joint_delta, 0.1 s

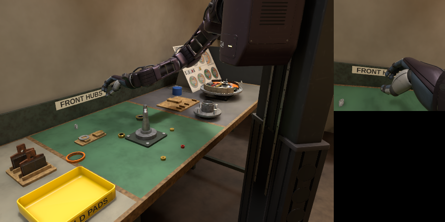R joints 13 55 -43 112 -26 -74 131, 504 -328 130, 71 -4 -70, 37 -83 42, 23, tips 13 22 105, 20 57 105, 5 57 105, -8 34 56, -18 33 50. Torso joints 788. Base. Camera 382 652 412, -13 -92 -36, -99 14 0

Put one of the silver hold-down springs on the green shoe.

R610446474402681553333500t500500500m500500500r500500500l500500500
